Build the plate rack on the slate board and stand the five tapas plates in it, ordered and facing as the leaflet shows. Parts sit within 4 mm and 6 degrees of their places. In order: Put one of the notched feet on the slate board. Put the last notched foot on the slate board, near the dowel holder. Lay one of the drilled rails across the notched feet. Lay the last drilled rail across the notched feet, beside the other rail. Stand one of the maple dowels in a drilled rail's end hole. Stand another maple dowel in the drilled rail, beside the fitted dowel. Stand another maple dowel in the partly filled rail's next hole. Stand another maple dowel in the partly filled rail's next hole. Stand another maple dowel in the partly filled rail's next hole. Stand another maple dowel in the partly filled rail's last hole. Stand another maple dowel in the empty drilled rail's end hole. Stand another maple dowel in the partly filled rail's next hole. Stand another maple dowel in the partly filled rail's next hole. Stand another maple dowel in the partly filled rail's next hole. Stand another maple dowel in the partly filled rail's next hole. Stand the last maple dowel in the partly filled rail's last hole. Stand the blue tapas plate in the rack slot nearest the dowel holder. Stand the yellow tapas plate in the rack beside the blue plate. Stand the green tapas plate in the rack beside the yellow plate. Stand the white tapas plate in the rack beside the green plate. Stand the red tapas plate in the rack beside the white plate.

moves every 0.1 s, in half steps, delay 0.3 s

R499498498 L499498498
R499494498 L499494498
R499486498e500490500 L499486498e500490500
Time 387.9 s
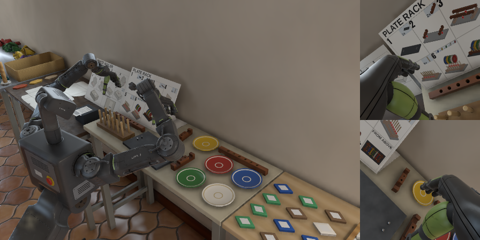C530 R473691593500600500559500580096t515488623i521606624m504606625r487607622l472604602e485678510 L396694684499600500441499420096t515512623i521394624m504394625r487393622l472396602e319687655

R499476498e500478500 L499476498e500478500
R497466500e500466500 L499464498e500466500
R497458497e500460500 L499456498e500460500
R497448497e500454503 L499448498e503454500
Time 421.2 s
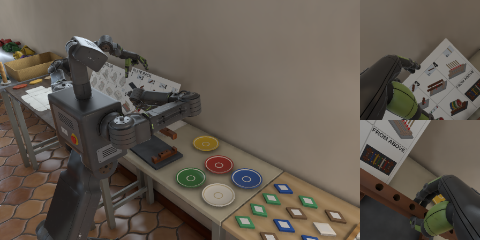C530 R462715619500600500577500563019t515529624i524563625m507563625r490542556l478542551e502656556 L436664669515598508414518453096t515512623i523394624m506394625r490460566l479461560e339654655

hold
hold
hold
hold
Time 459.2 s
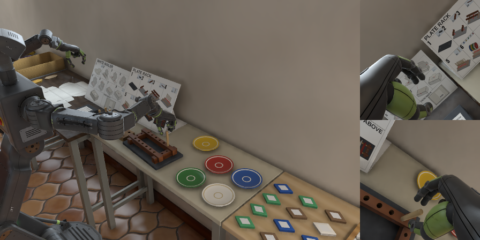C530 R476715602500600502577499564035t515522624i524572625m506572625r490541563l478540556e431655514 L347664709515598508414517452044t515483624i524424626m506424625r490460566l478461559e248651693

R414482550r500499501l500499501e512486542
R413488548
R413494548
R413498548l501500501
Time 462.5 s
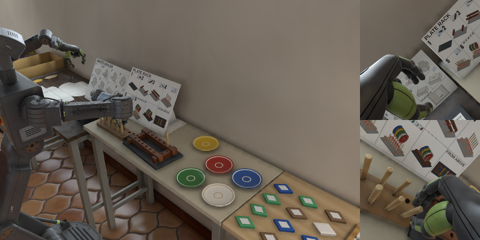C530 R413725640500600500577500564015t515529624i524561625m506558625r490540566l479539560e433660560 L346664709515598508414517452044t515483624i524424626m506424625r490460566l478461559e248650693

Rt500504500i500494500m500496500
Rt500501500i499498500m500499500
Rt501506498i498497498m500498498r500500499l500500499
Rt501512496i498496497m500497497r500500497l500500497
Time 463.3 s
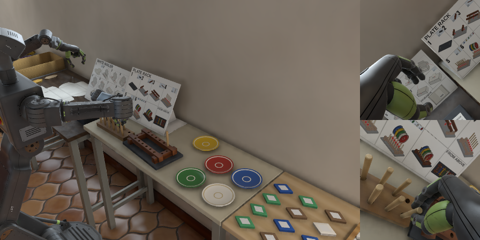C530 R413725640500600500577500564004t515535624i524555625m506552624r490540564l479540558e433660560 L346664709515598508414517452044t515483624i524424626m506424625r490460566l478461559e248650693

R512434490m500499500r500500497l500500498
R528424480r500501498l500500498
R545422470t500504499i499497499l500501498
R559424464
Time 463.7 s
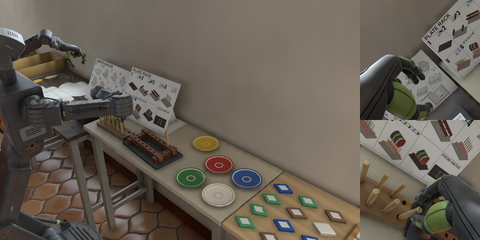C530 R413719640500600500577500564004t515535624i524555626m506552625r490540561l479540555e434657559 L346664709515598508414517452044t515483624i524424626m506424625r490460566l478461559e248650692

R568430460r500501499
R574438457r500501500
R578448454t501503499l500500501
R583460453i500497499
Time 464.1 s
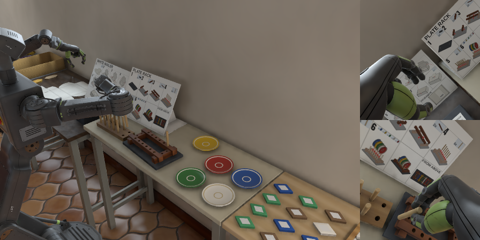C530 R424702634500600500577500564004t515534624i523555626m507553625r490541559l478541553e435649548 L346664709515598508414517452044t515483624i524424626m506424625r490460566l478461559e248650693

R587476449
R589494447t500504499
R587514449
R584528451
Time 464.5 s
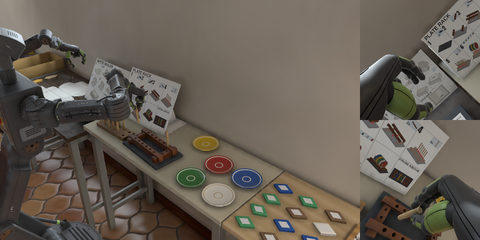C530 R442692624500600500577500564005t515534624i524555626m507552625r490541559l478541554e435646533 L346664709515598508414517452044t515483624i524424626m506424625r490460566l478461559e248650693

R580544455
R572554459
R554556468
R533550480e498510494
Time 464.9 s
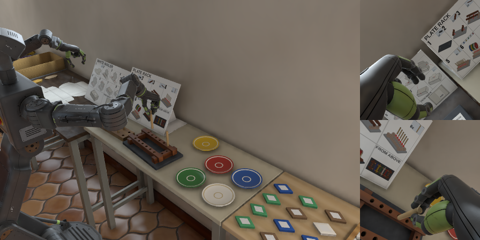C530 R461697613500600500577500564004t515534624i524555626m507552625r490542559l478541554e433649521 L346664709515598508414517452044t515483624i524424626m506424625r490460566l478461559e248650693

R514528491
R502506496
hold
hold
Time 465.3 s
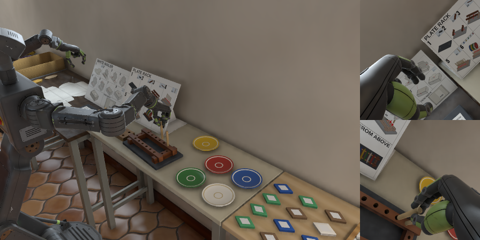C530 R471709607500600499577501564004t515534624i524555626m507553625r490542559l478541554e432653517 L347664709515598508414517452044t515483624i524424626m506424625r490460566l478461559e248650693

hold
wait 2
R497498500
hold
R497498500
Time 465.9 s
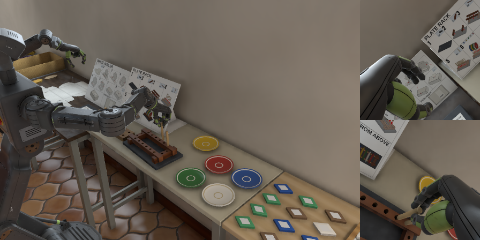C530 R471709607500600500577500564004t515534624i524555626m507553625r490542559l478541554e432653517 L347664709515598508414517452044t515483624i524424626m506424625r490460566l478461559e248650693

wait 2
R501504502
R503512503
R501516502
R500514500
R499514498
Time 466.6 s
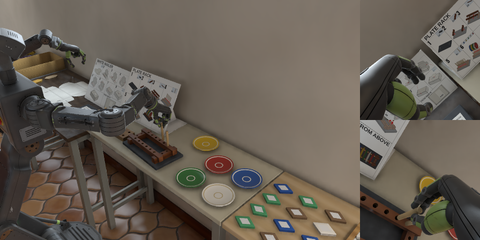C530 R471710607500600499577500564004t515534624i524555626m507553625r490542559l478541554e432653517 L346664709515598508414517452044t515483624i524424626m506424625r490460566l478461559e248650693

R499514498
R499516498
R499518498
R499518498
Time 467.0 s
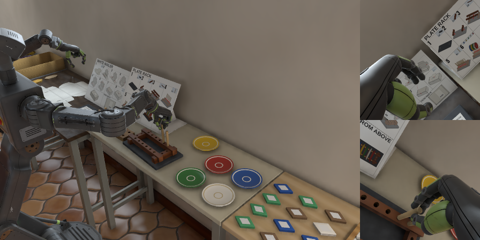C530 R472714607500600499577500564004t515534624i524555626m507553625r490542559l478541554e432654518 L347664709515598508414517452044t515483624i524424626m506424625r490460566l478461559e248650693

R499516498
R499508498
hold
hold
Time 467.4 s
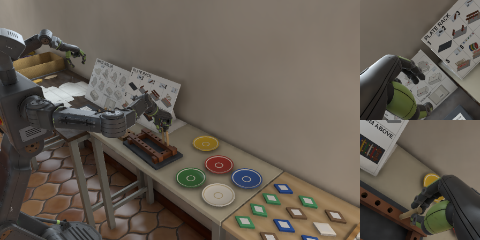C530 R472718607500600499577500564004t515534624i524555626m507553625r490542559l478541554e432656518 L347664709515598508414517452044t515483624i524424626m506424625r490460566l478461559e248650693

Rt500502500i500499500m500499500
R499498498t500501500i500499500m500499500
Rt500498500i500502500m500502500
Rt500496500i500504500m500505500
Rt500489500i502515500m500516500r500500502l500500501
R499494498t500486500i499517499m500519500r500498503l500500502
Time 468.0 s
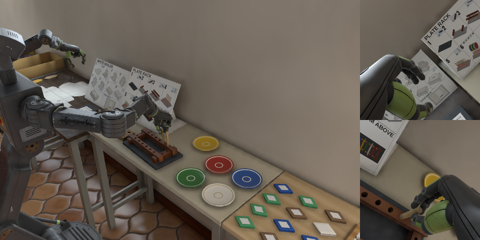C530 R472718607500600499577500564005t515534624i524555626m507552625r490542559l478541554e432656519 L346664709515598508414517452044t515483624i524424626m506424625r490460566l478461559e248650693

R497478497t500492500i499512499m500514500r500498503
R494460499r500499503l500500502
R477450516500504500500
R457452533500508500500r500500502l500500502
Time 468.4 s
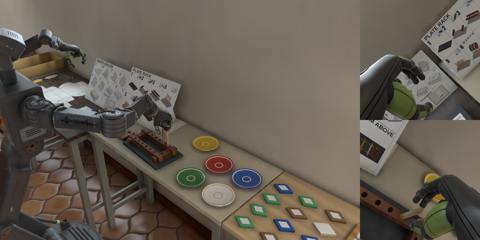C530 R472718607500600499577500564028t515524624i525568626m507566625r490541561l478541555e432656519 L347664709515598508414517452044t515483624i524424626m506424625r490460566l478461559e248650693

R437462547500512500500r500500502
R426474555500516500500l501498502e511484558
R420482561500516500500e511482574
R419488562500516500500l501499501
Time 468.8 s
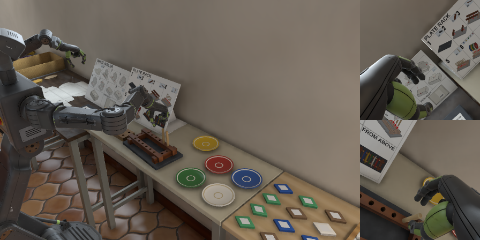C530 R467709611500600500579500562036t515521624i524573625m507573625r490540564l478541557e433654520 L347664709515598509414517452044t515483624i524424626m506424625r490460566l478461559e248650693

R419494562500516500500
R420502561498516501500
R419506559498516501500
R422512559500516500500
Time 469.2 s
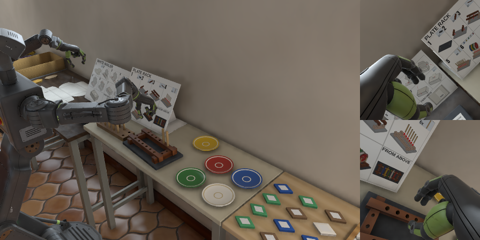C530 R449705626500600500586500551036t515521624i524573625m507573625r490540566l479539559e435650534 L346664709515598508414517452044t515483624i524424626m506424625r490460566l478461559e248650693

R422518559500516500500
R423522558500516500500
R425526557500514500500
R431528552502514499500
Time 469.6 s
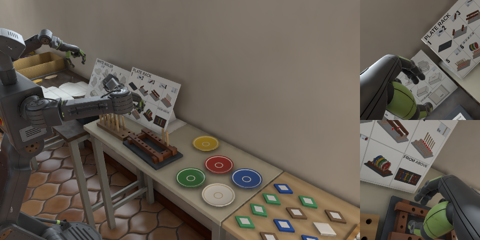C530 R434707639500600500591500541036t515521624i524573625m507573625r490540566l479539559e434651554 L346664709515598508414517452044t515483624i524424626m506424625r490460566l478461559e248650693

R447524539502510499500
R464516525500508500500
R483508511
hold
